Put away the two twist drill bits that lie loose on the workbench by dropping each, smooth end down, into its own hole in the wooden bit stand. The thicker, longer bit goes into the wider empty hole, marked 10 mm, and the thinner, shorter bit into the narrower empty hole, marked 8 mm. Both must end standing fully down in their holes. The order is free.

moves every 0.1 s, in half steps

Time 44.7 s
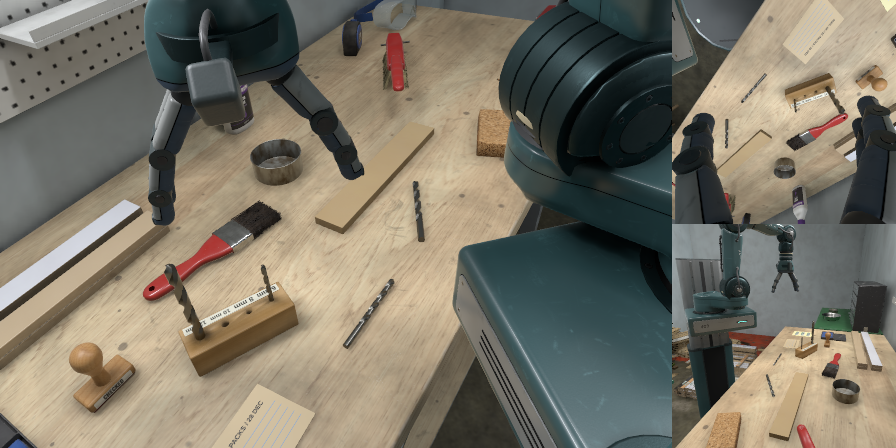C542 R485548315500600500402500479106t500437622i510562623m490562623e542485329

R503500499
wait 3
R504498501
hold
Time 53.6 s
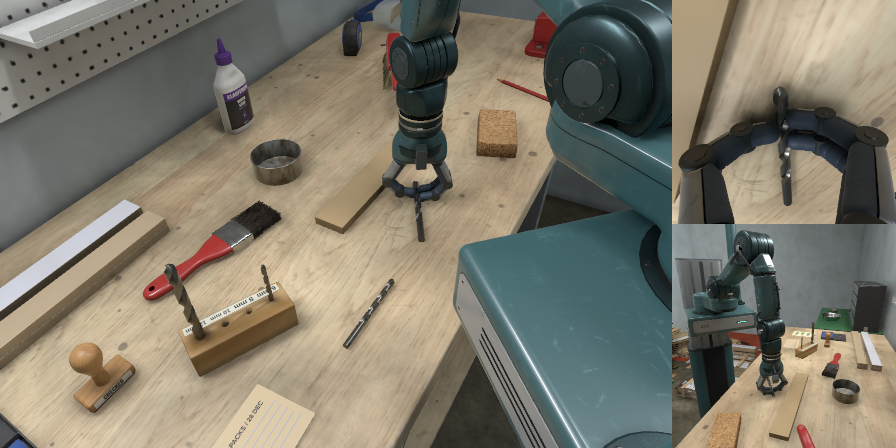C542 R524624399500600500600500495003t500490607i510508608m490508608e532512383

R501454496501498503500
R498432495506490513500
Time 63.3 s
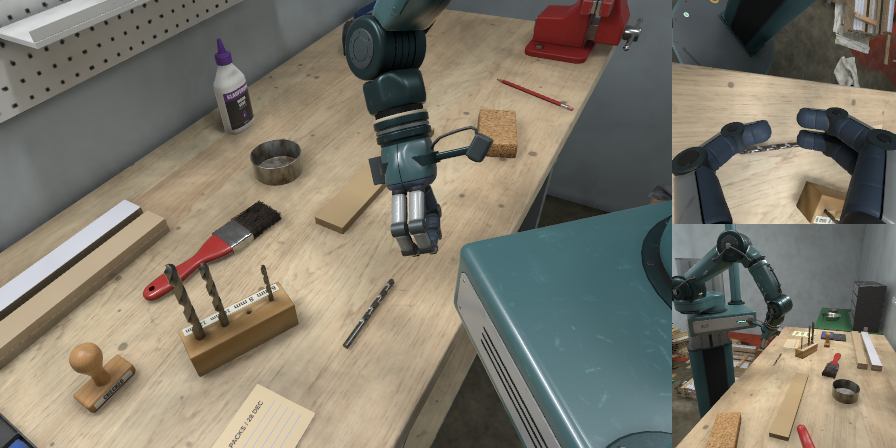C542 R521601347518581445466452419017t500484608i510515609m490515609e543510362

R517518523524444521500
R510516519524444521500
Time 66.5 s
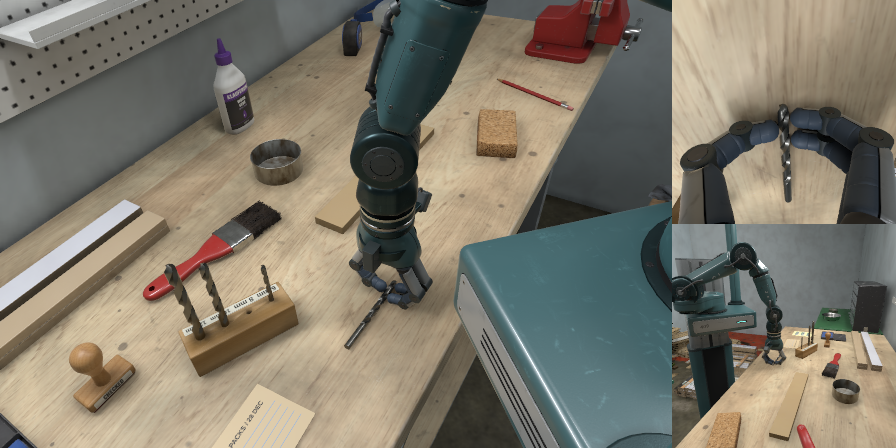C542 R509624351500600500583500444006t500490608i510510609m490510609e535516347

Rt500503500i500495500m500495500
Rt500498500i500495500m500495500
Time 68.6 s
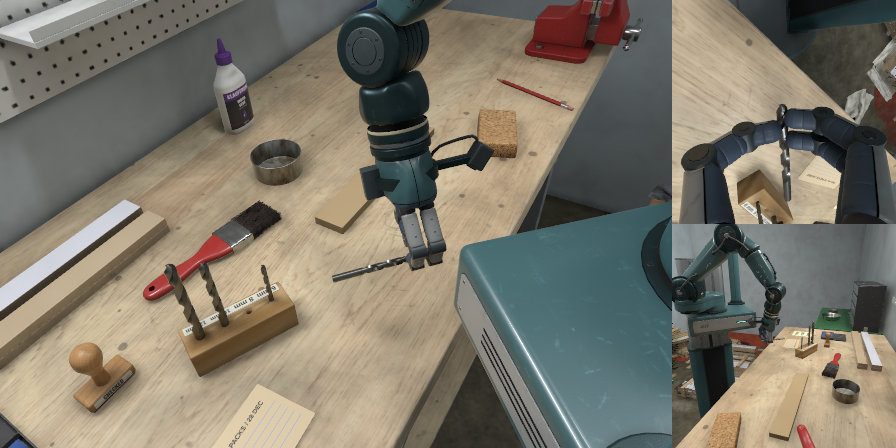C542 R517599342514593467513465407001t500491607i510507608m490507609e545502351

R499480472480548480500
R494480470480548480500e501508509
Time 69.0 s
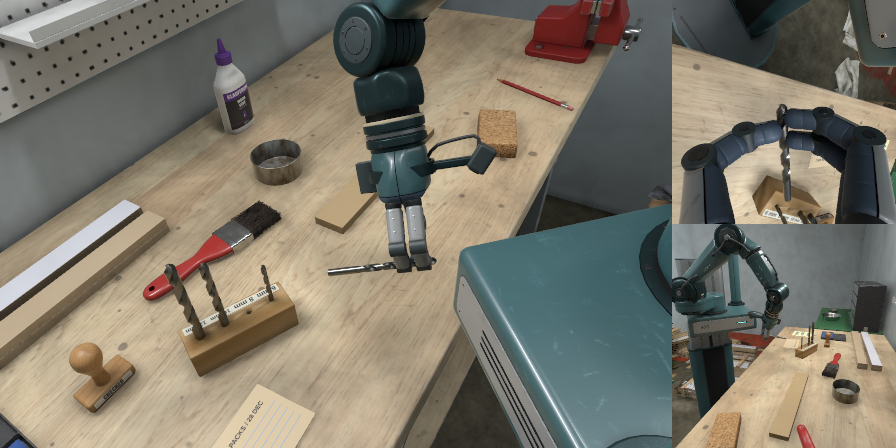C542 R516595336513584448473452416001t500491607i510507608m490507609e545504353

R482478474476546479500
R477478475476546477500
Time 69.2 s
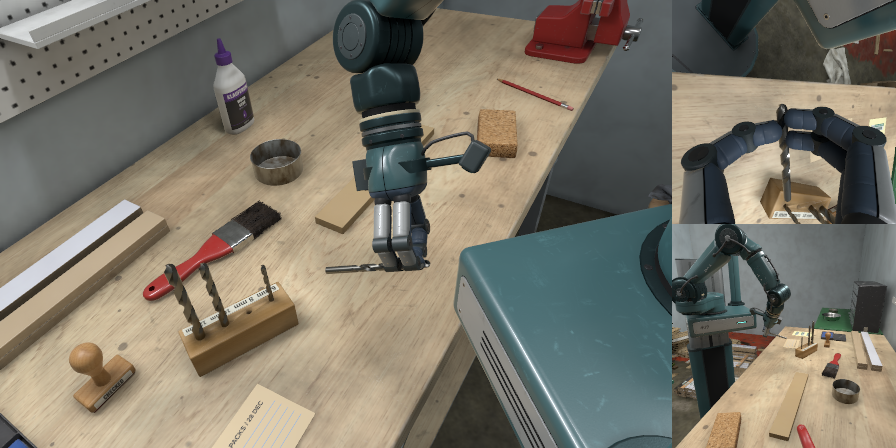C542 R513592333509578439455448427001t500491607i510507608m490507609e544504354

R475478476476546477500
R471478479474544478500
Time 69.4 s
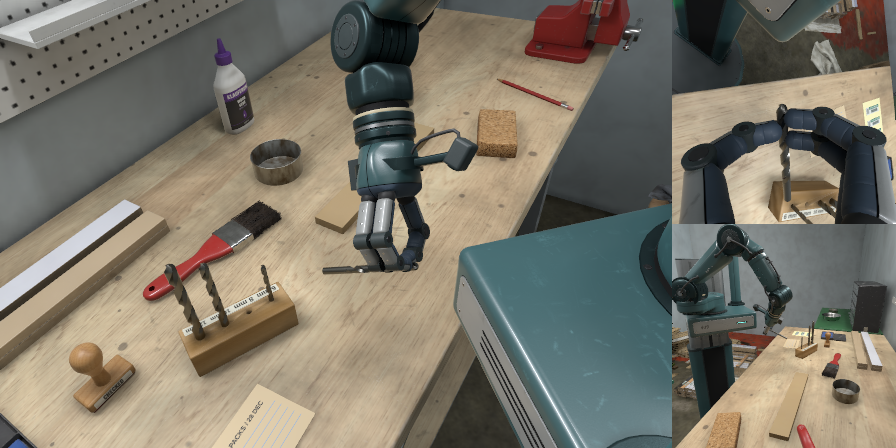C542 R510590330505572431439447441001t500491607i510507608m490507609e543505356

R468478482472544477500
R465478485473544475500
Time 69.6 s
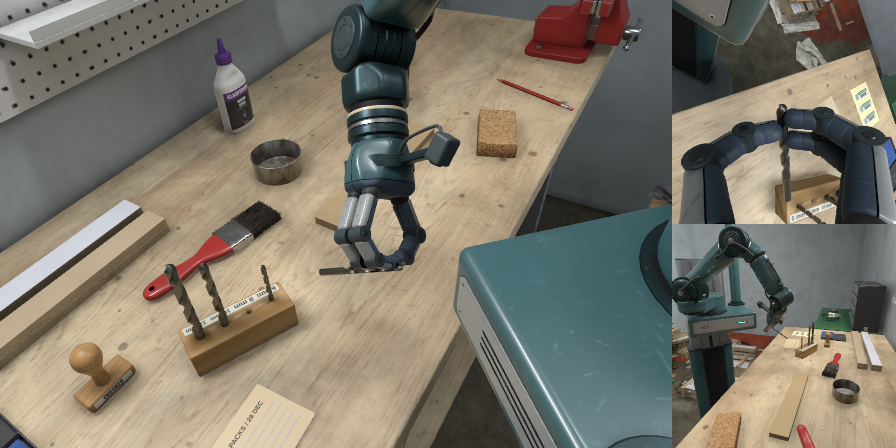C542 R506587328499564423426448458001t500491607i510507608m490507609e541506357

R462478488473542475500
R458478492470542477500
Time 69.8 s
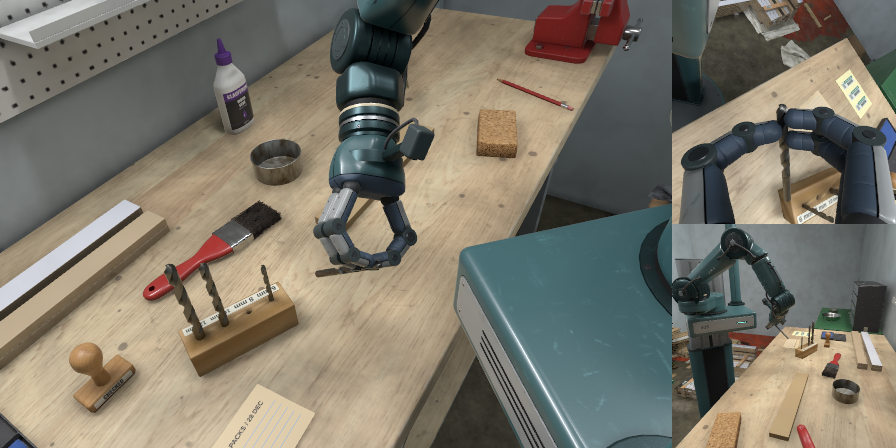C542 R502585327492556418415452476001t500491607i510507608m490507609e540508359

R455478495470542477500
R454478498468542476500
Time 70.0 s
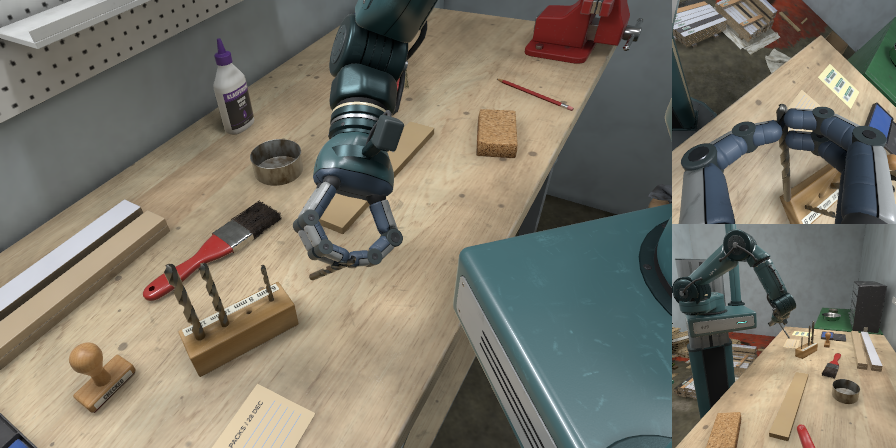C542 R496582326483548414409459495001t500491607i510507608m490507609e538509360

R453480502468540478500
R452482508468540478500
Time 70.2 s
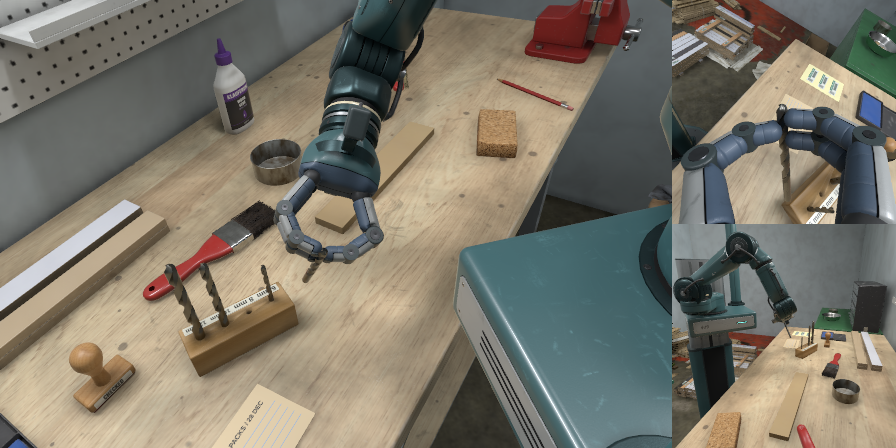C542 R490580326474539412406468514001t500491607i510507608m490507609e536511362

R450484514468540478500
R450488516465540479500
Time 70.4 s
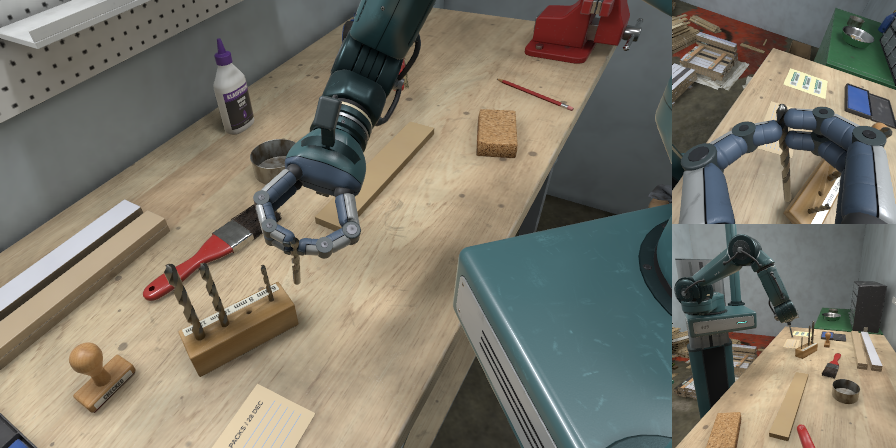C542 R485578328464531412407479531001t500491607i510507608m490507609e535513363

R450490520462540480500
R452494527462538480500
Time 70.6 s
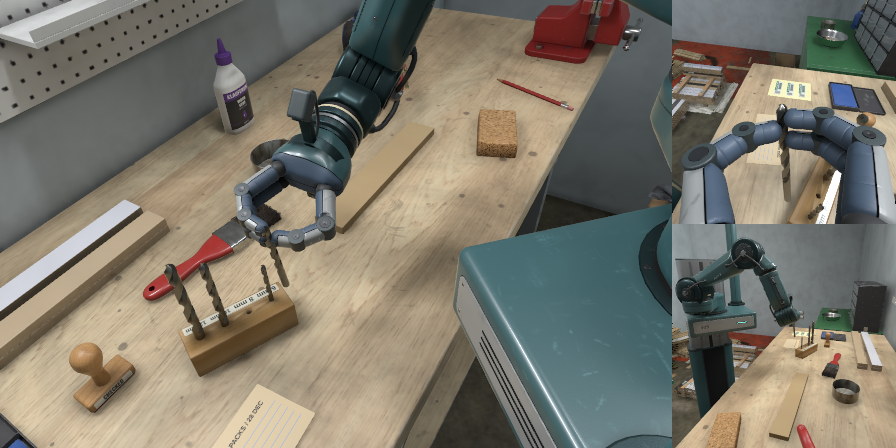C542 R478577330453522415412492547001t500491607i510507608m490507609e533515365

R453498532464538481500
R454504534464538481500
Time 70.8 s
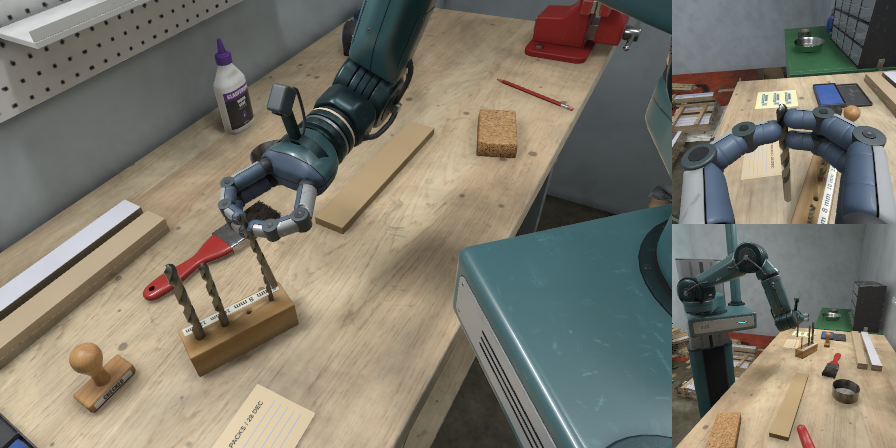C542 R473577334443515419419506559001t500491607i510507608m490507609e531518366

R457512538462538482500
R460520541461538484500e486544510
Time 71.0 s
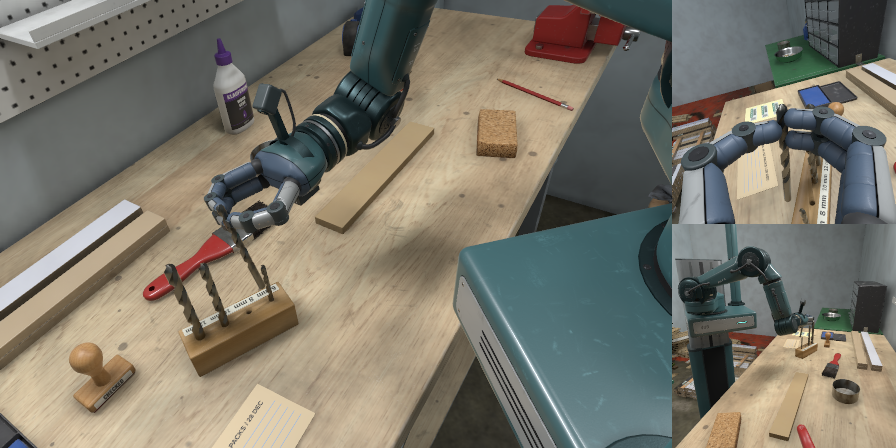C542 R467578339432508427429520568001t500491607i510507608m490507609e529522368

R468532535465536485500e485546505
R480542527472532488500
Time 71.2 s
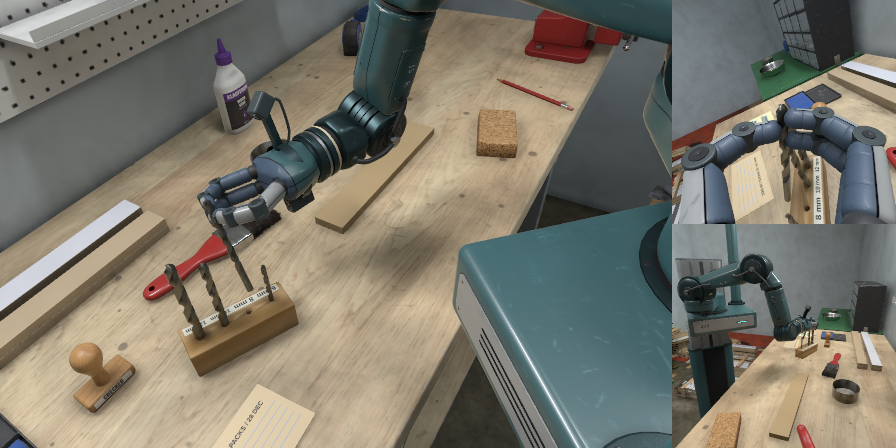C542 R463581343423502436440534573001t500491607i510507608m490507609e527527369

R491544514482522491500
R502538501489512496500
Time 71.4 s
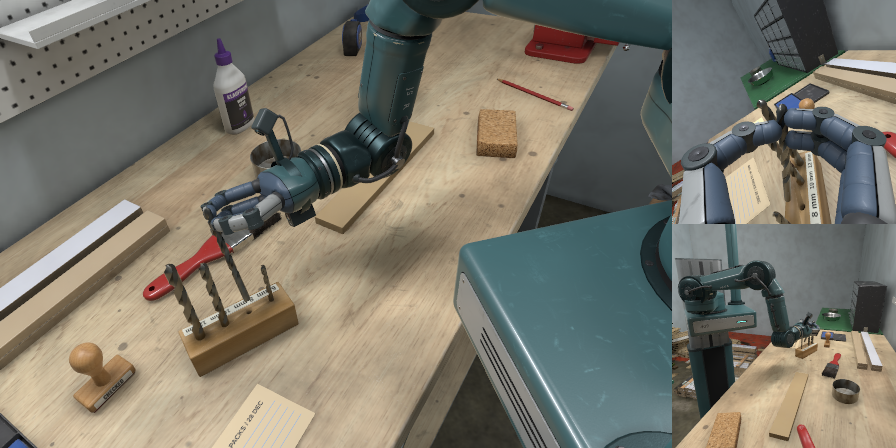C542 R462586345418501443448541575001t500491607i510507608m490507609e525531369

R506524496
hold
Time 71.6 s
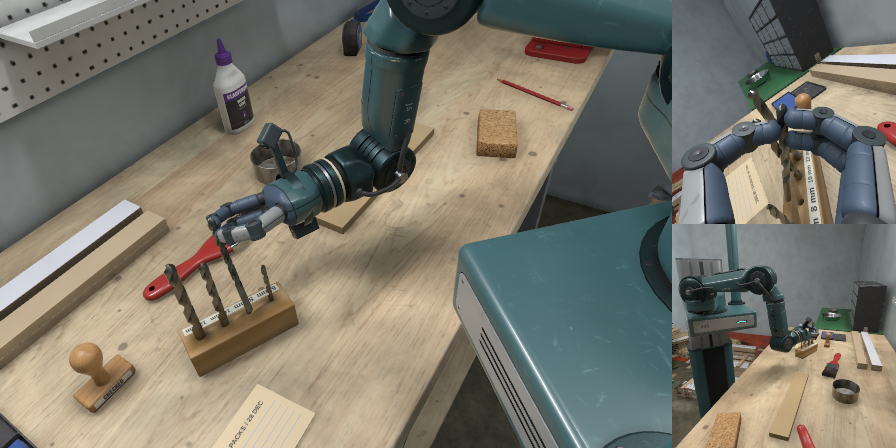C542 R462589345417500444450543575001t500491607i510507608m490507609e524534369

R503500499
hold
hold
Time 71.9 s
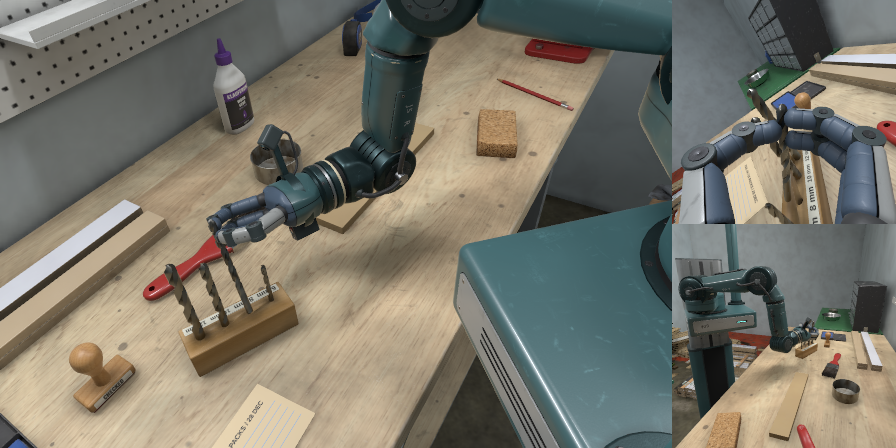C542 R462590345417500444450543575001t500491607i510507608m490507609e524534369

R502502501
R499504502
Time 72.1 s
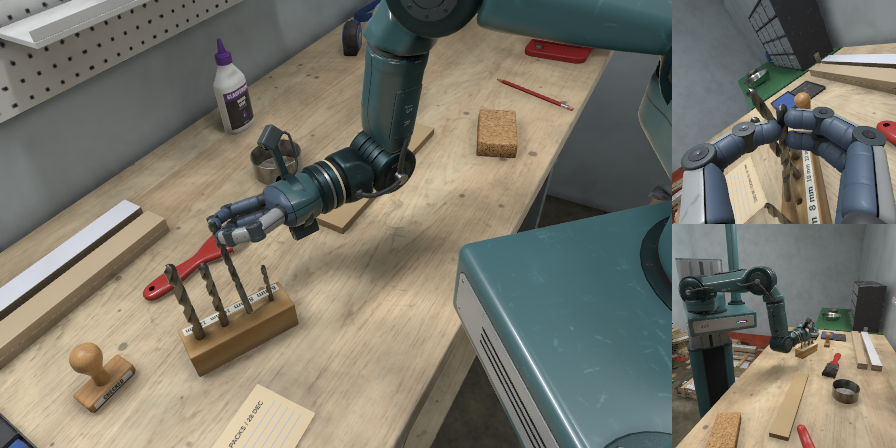C542 R462590345417500444450543575001t500491607i510507608m490507609e524535369

R499506502503500499500
R499506504
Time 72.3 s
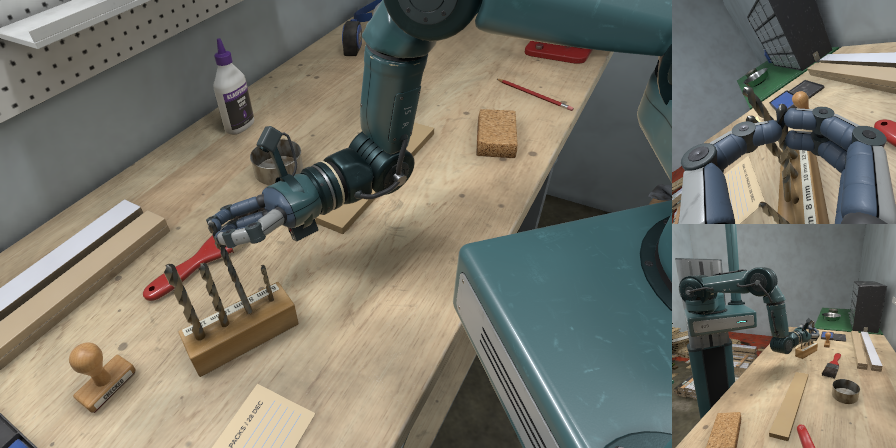C542 R461591346417501444450543575001t500491607i510507608m490507609e524535369

R499506504
R499504502
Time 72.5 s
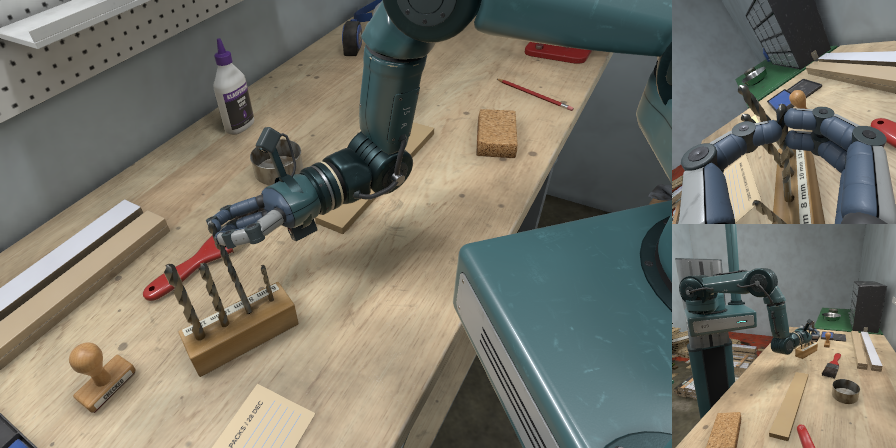C542 R461592346417501444450543575001t500491607i510507608m490507609e524536370

R499502502
R502500501503500503500
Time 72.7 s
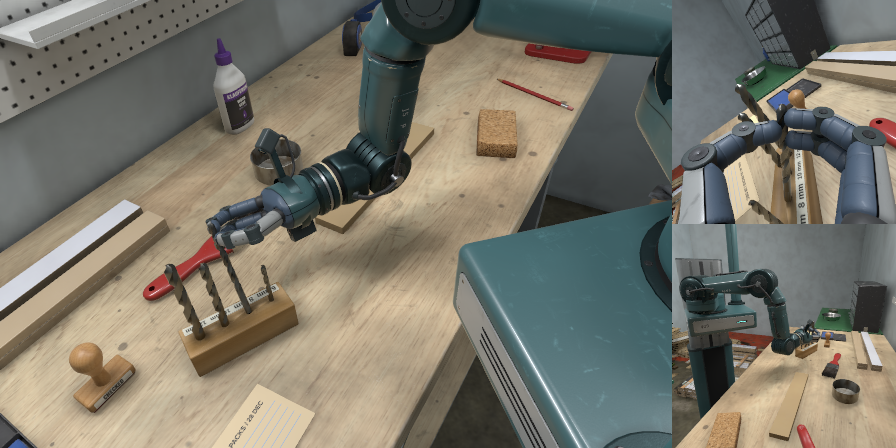C542 R461592347417501444450543575001t500491607i510507608m490507609e524536370

R506498496507500505500
R508496490511500506500
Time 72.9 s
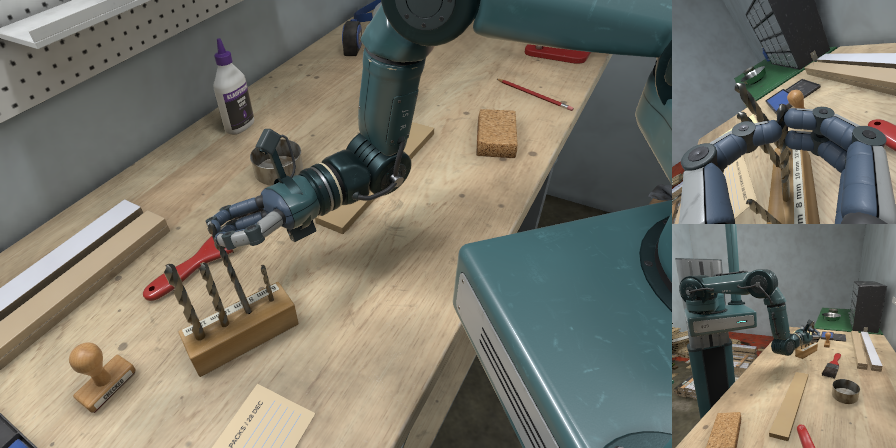C542 R461592346417501444449540576001t500491607i510507608m490507609e524536370

R508496488512500508500
R508496488512500508500
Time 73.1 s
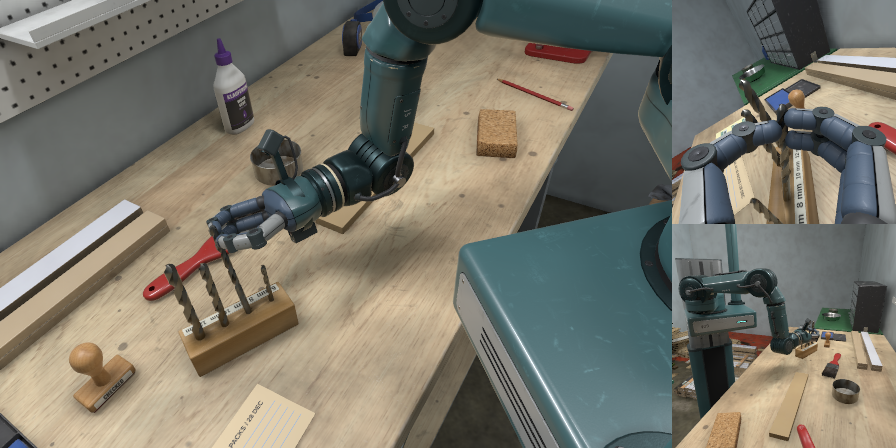C542 R461592345417501444448535578001t500491607i510507609m490507609e524536369

R510496491512500508500
R508496488512500508500
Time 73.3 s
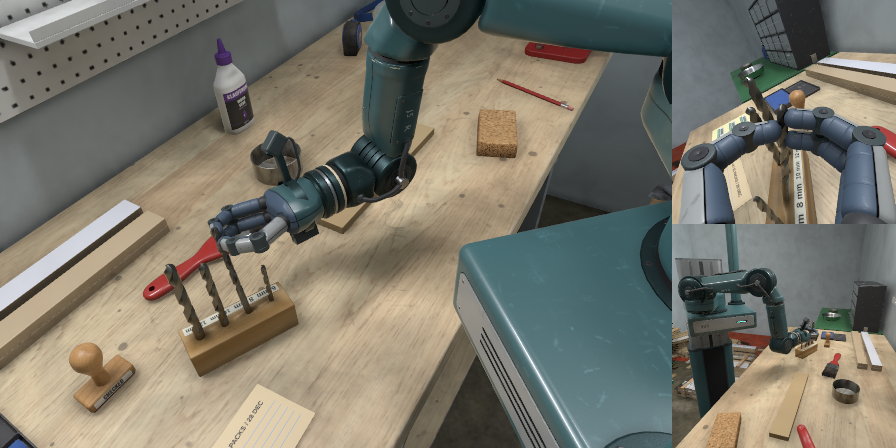C542 R462591344417501444447530579001t500491607i510507609m490507609e524536368

R508496488512500508500
R508496488512500508500
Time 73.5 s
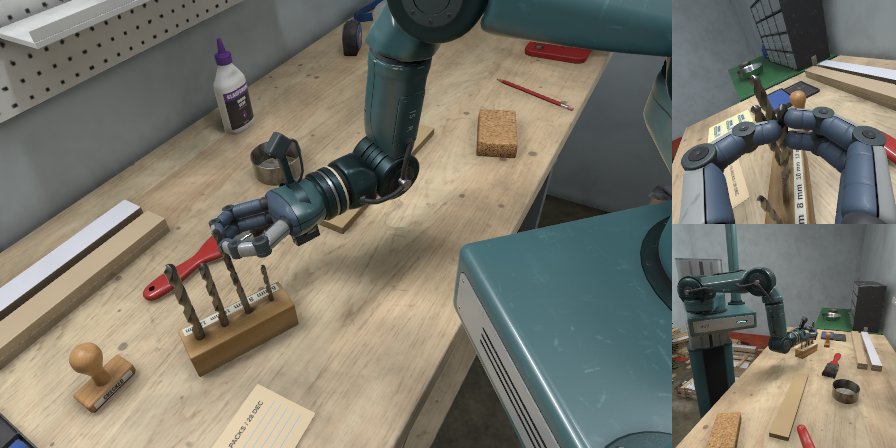C542 R463591343417501444446525581001t500491607i510507609m490507609e525535368

R508496488512500508500
R510498491511500506500
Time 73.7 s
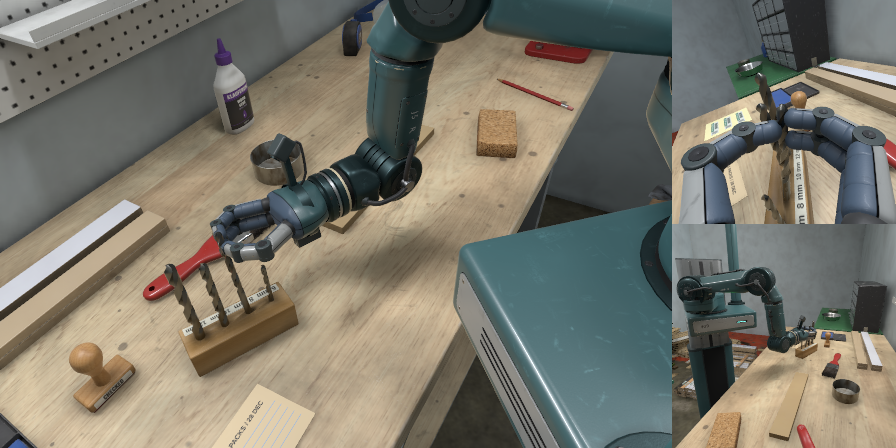C542 R464591342417501445446520582001t500491607i510507609m490507609e525535367

R510498491511500506500
R508498488512500508500
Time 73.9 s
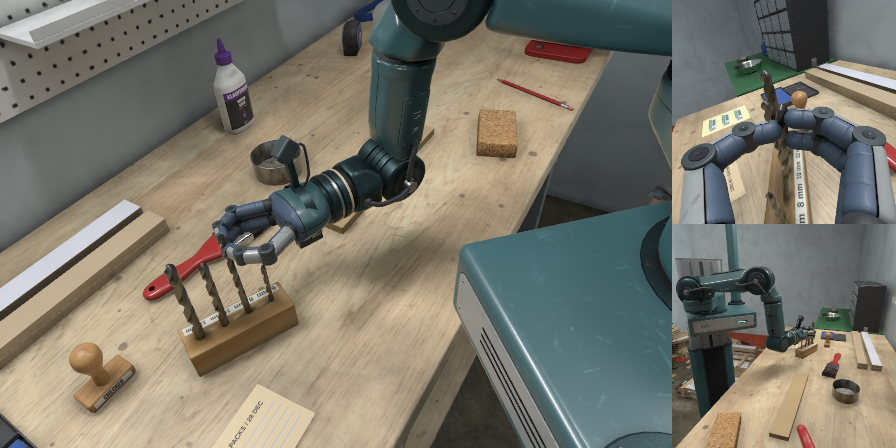C542 R464591341417501445445515582001t500491607i510507609m490507609e525534366

R508500488512500508500
R508500488510500508500t500509495m500492495
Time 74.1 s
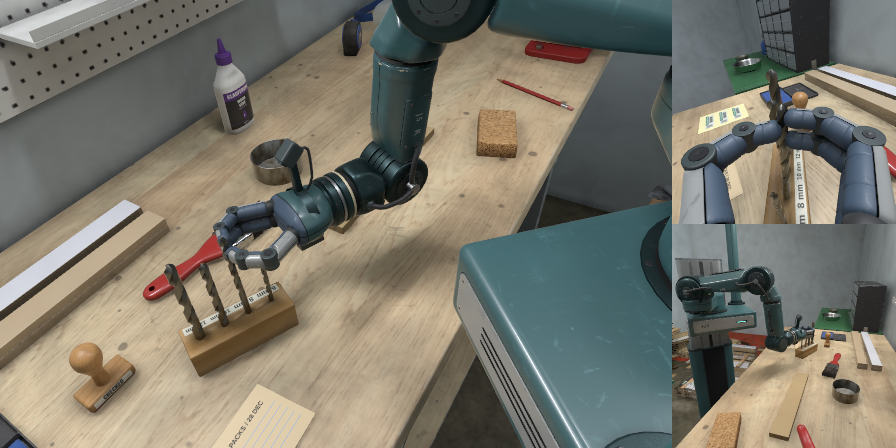C542 R465591340417501445445510583001t500491607i510507609m490507609e525534366

R508500490510500508500
R508502488512500508500
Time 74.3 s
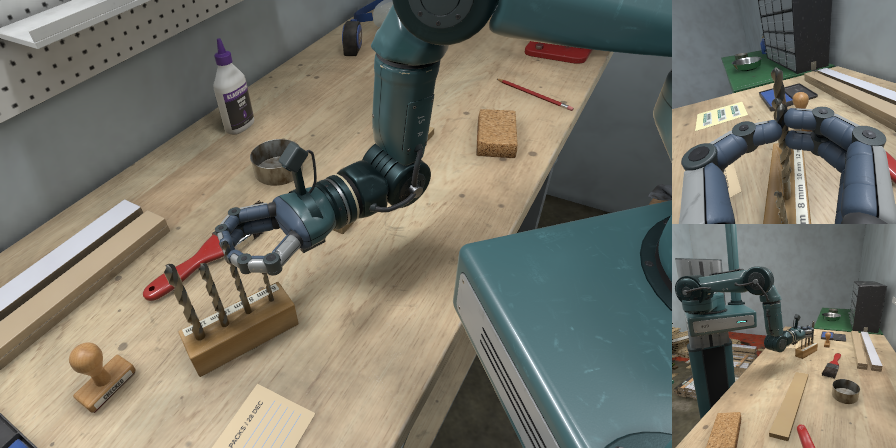C542 R466591339417501445445505583001t500491608i510507609m490507609e525535365

R507504492509500505500
R506506496
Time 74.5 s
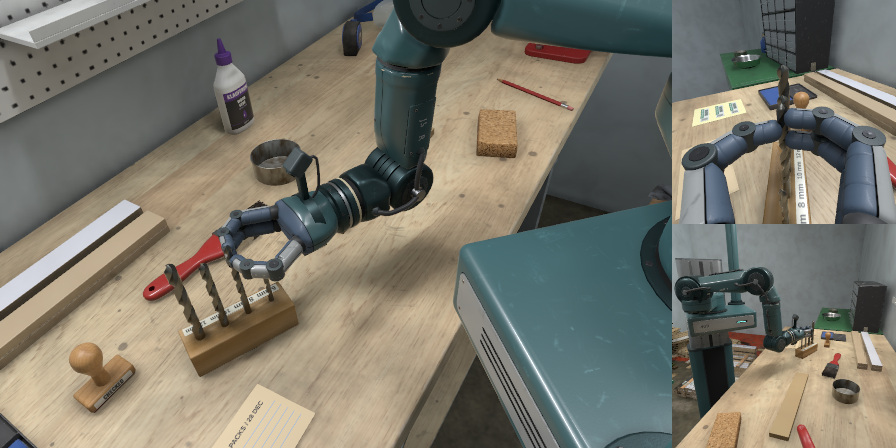C542 R466592338417501445445501583001t500491608i510507609m490507609e526535364

R503510499
R503510499
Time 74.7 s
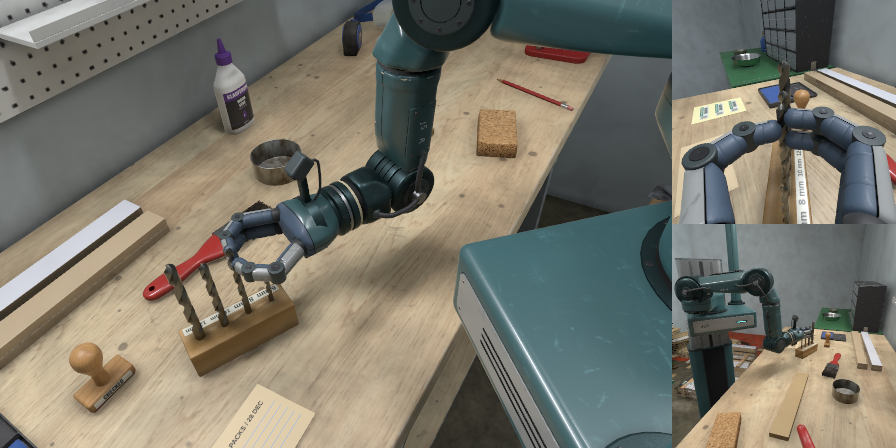C542 R466593338417501445445501583001t500491608i510507609m490507609e525536365

R503510499
R503508499
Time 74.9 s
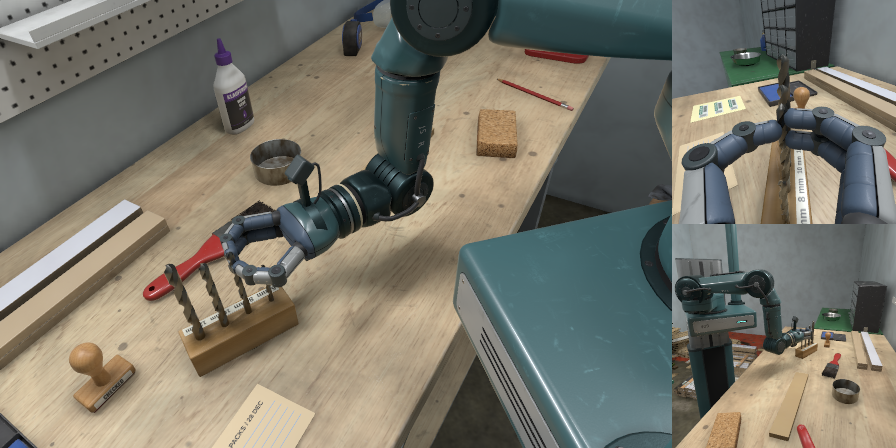C542 R466594338417501445445501583001t500491608i510507609m490507609e525537365

hold
hold
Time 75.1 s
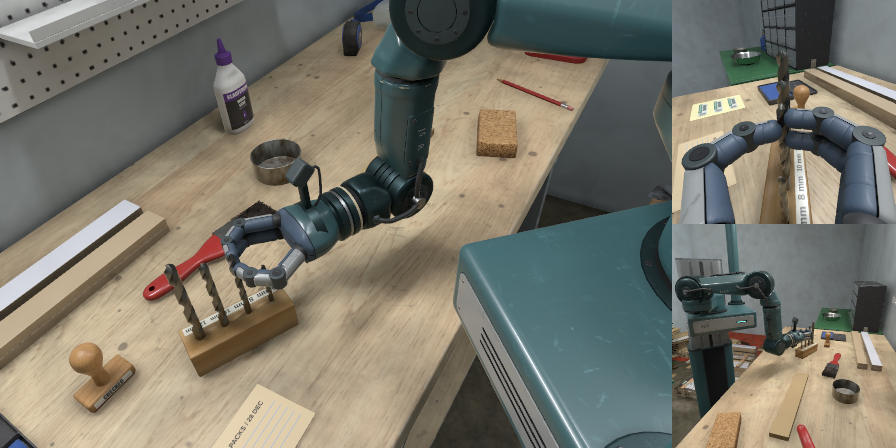C542 R466595338417501445445501583001t500491608i510507609m490507609e525538365

hold
Rt500505497i500496498m500495497
Rt500501500i500499500m500499500
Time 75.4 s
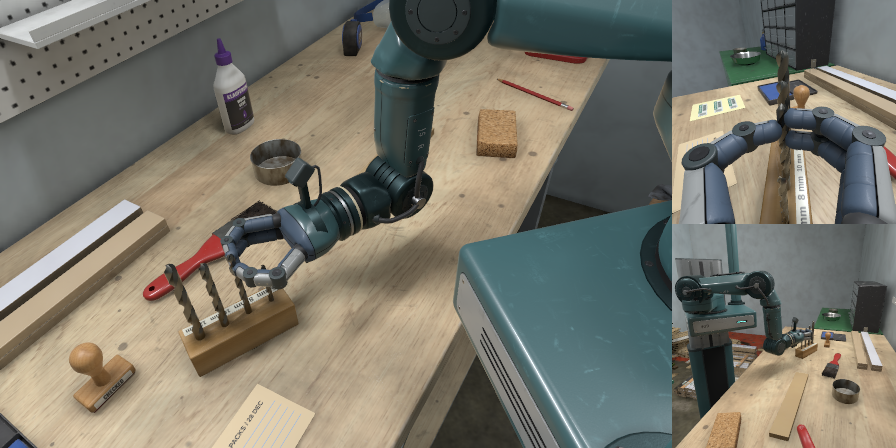C542 R466595338417501445445501583001t500491608i510507609m490507609e525538365

Rt500499500i500501500m500501500
Rt500497500i500503500m500503500
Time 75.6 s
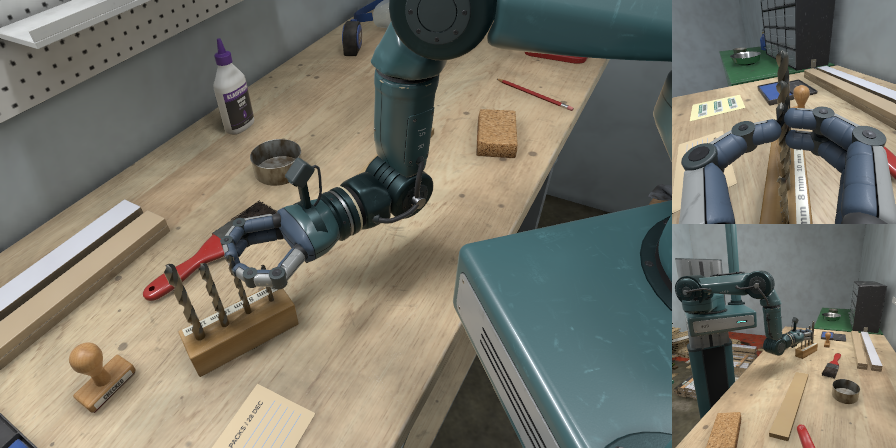C542 R466595338417501445445501583003t500490608i510508609m490507609e525538365

Rt500496500i500504500m500504500
Rt500494500i500507500m500507500
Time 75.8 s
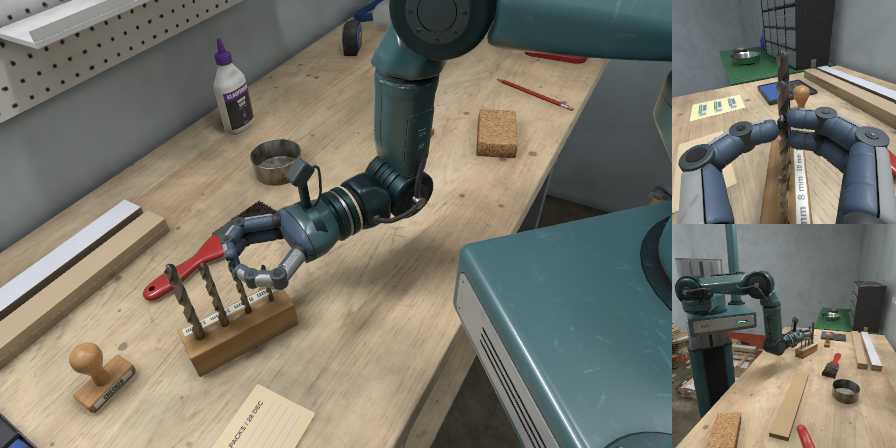C542 R466595338417501445445501583007t500488608i510509609m490509609e525538365

hold
hold
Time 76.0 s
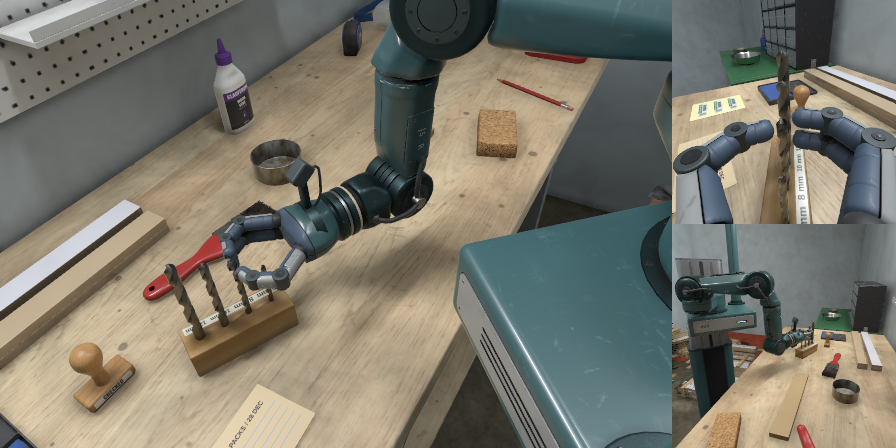C542 R466595338417501445445501583014t500485608i510513609m490513609e525538365

hold
hold
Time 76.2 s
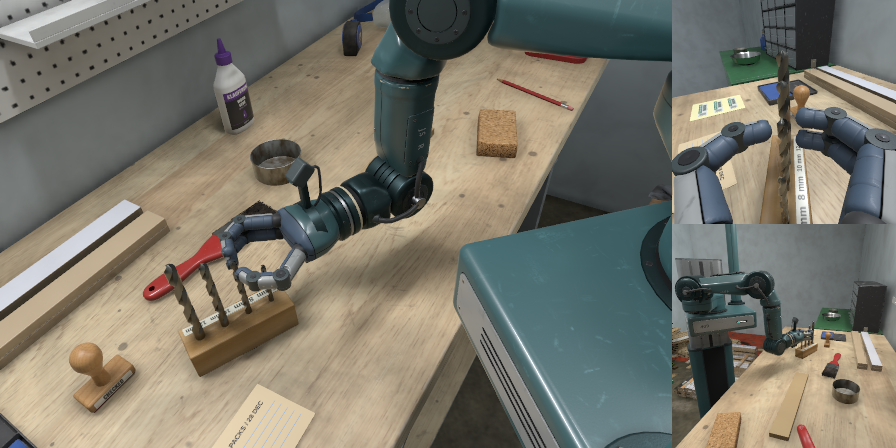C542 R466595338417501445445501583016t500484608i510515609m490515609e525538365

R508498501
R518498509
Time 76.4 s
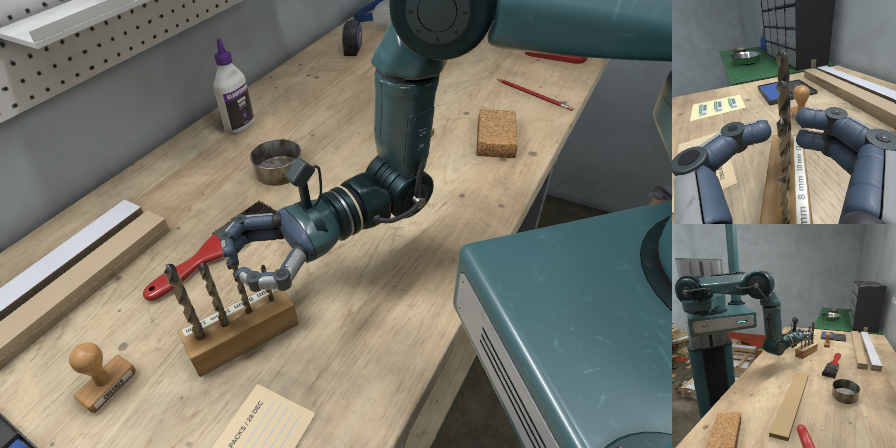C542 R467595339417501445445501583017t500484608i510515609m490515609e525538365

R532494518t500493500i500507500m500507500
R547490529i500508500m500508500
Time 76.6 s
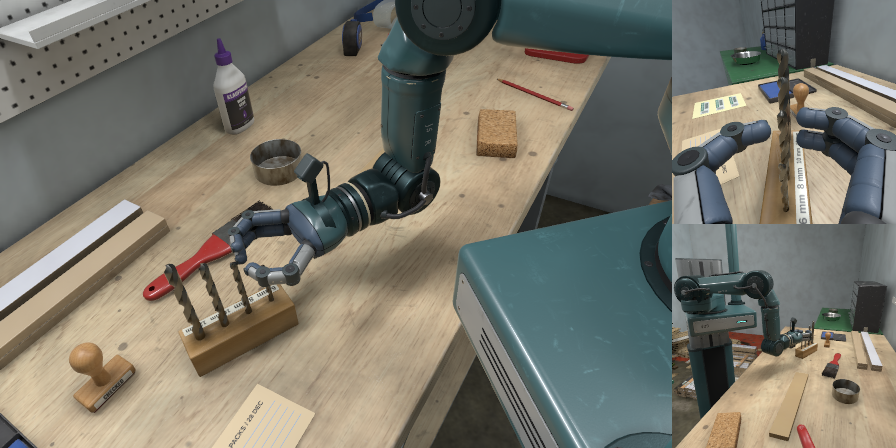C542 R470594341417501445445501583020t500482608i510516609m490516609e527537367

R557484535
R560478534i500503500m500503500
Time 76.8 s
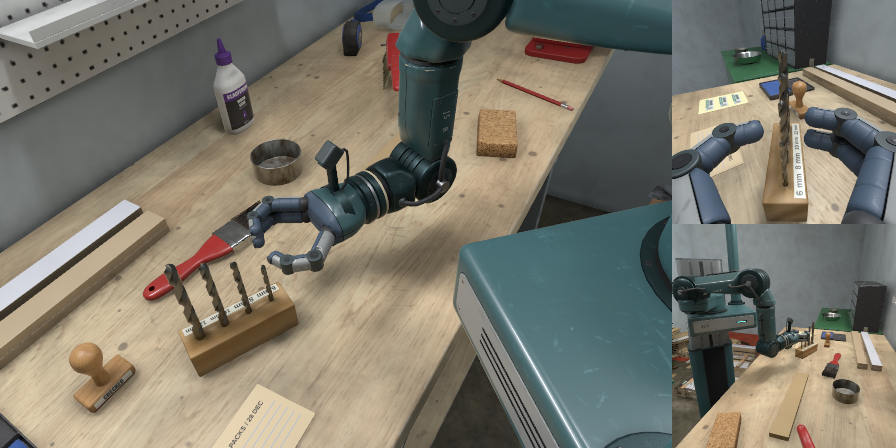C542 R476593345416501445445501584030t500478608i510522609m490522609e532536370

R554470532
R551462531
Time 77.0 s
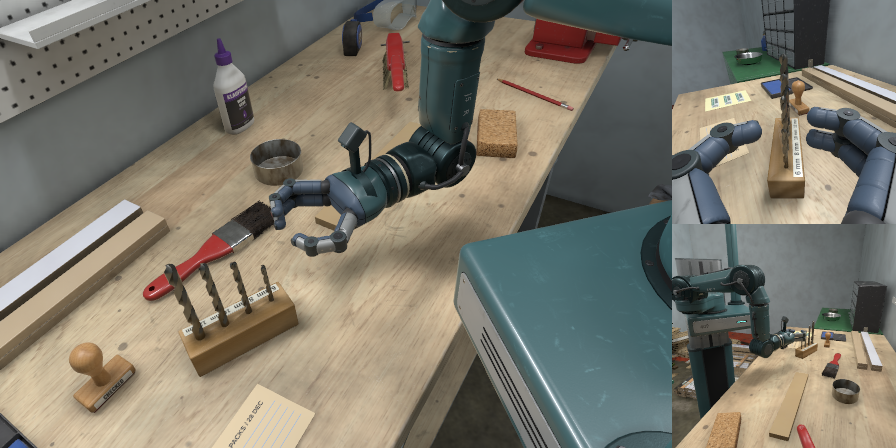C542 R481590348416501445445501584031t500477608i510522609m490522609e537533373

R546460527
R537464522
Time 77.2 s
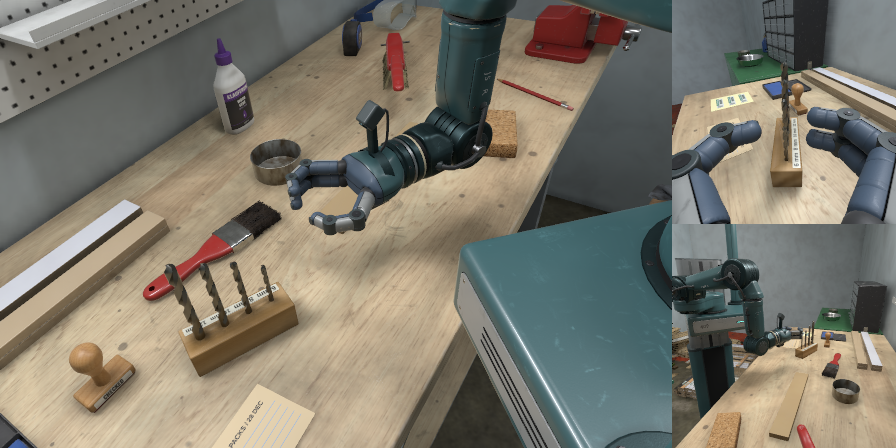C542 R486585352416501445445501584031t500477608i510523609m490522609e543528375

R523474513
R511486504
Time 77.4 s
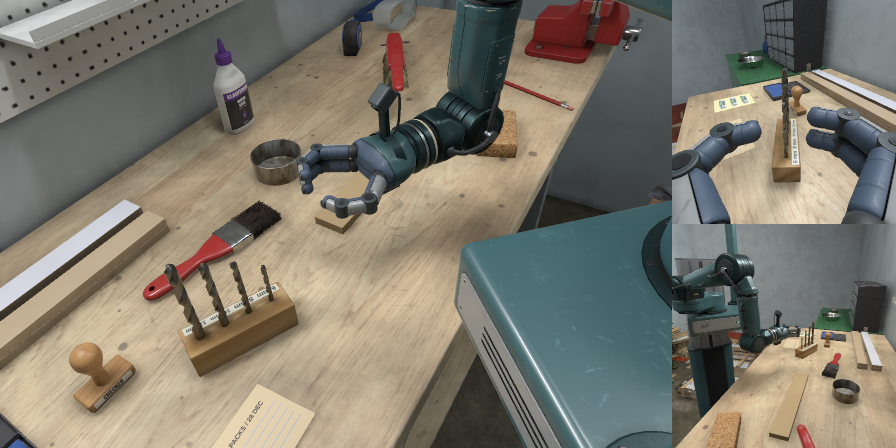C542 R489583353417501445445501583031t500477608i510523609m490522609e546526376

hold
hold
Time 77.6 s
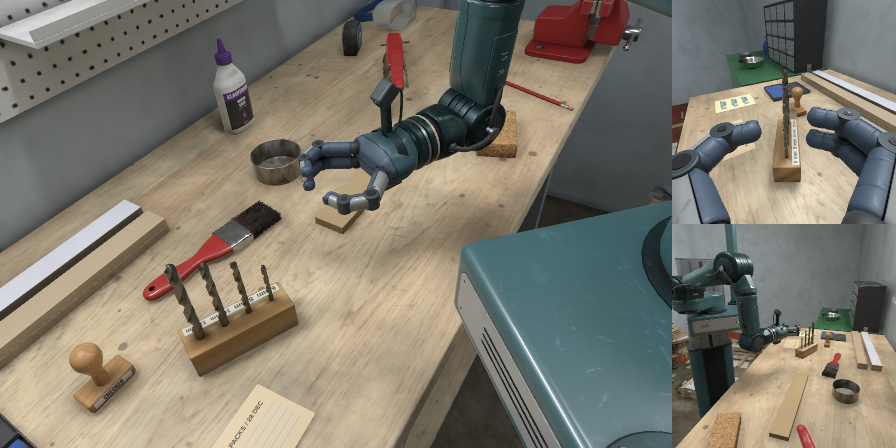C542 R489582354417501445445501583031t500477608i510523609m490522609e546525376

hold
hold
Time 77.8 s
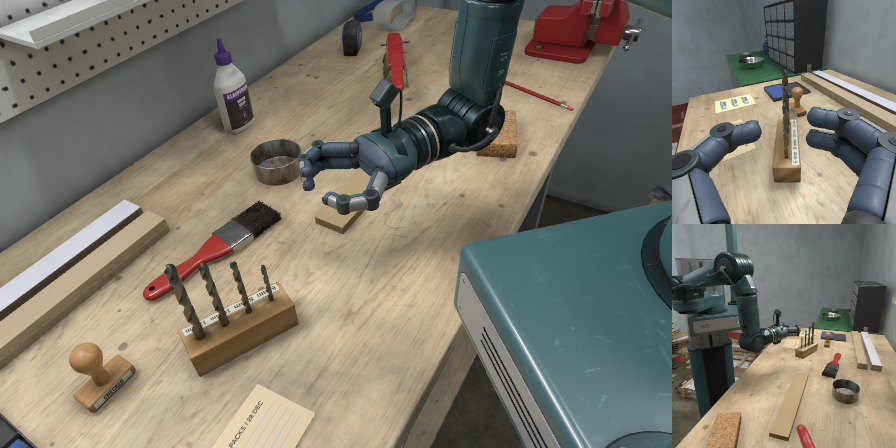C542 R489582354417501445445501583031t500477608i510523609m490522609e546525376

hold
hold
